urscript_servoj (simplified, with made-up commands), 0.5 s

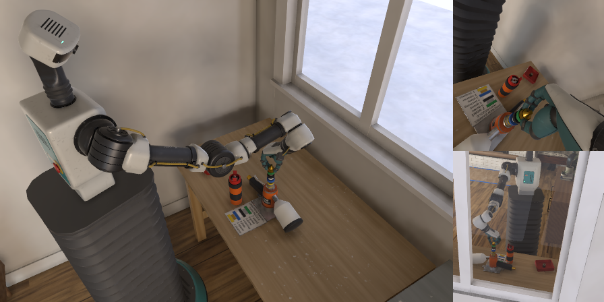R joints 54 15 43 45 -107 -101, 553 -286 239, 0 0 -100, -12 99 0, 18, tips 15 30 124, 24 63 125, 6 64 124, -10 40 64, -21 39 57. Torso joints 454. Base. Camera -222 -911 1213, 49 56 -66, 72 -69 -5
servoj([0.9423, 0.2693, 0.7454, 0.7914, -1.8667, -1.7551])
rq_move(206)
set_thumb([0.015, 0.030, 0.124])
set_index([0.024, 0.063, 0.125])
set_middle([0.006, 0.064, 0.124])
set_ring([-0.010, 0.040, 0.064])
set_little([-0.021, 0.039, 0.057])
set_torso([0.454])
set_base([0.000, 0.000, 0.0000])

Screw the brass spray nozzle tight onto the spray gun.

servoj([0.5653, 0.3436, 1.3767, 0.8457, -1.5700, -0.9078])
rq_move(246)
set_thumb([0.016, 0.042, 0.121])
set_index([0.023, 0.057, 0.124])
set_middle([0.006, 0.058, 0.123])
set_ring([-0.009, 0.040, 0.059])
set_little([-0.020, 0.040, 0.053])
set_base([0.000, 0.000, 0.0001])
